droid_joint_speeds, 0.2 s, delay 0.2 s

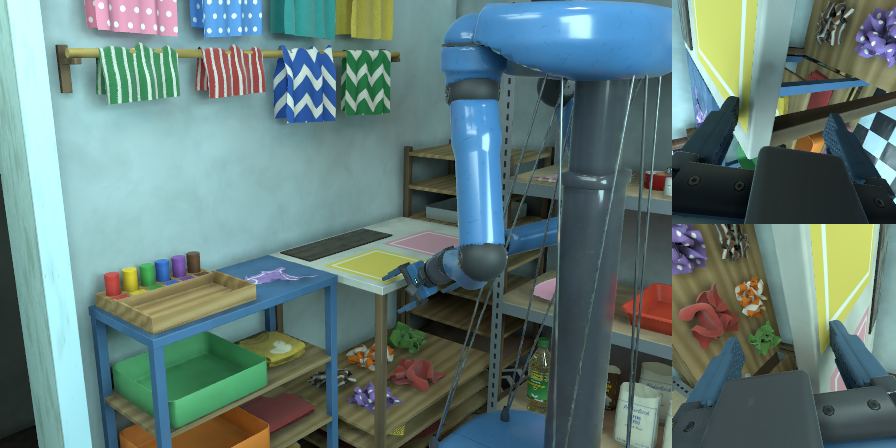R joints -48 -31 109 -54 -48 -15, 364 -105 701, 82 0 -57, 57 0 82, 89. L joints -46 -32 109 -54 -47 -16, 363 113 701, 82 0 -57, -57 0 -82, 88. Torso joints 598. Base. Camera -672 1447 1323, 67 -71 -24, -73 -68 -1

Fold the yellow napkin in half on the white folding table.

[-0.21, -0.05, 0.02, -0.07, -0.15, 0.18, 0.06, -0.20, -0.06, 0.03, -0.07, -0.14, 0.18, 0.07, 0.000, 0.000, 0.000, 0.00]
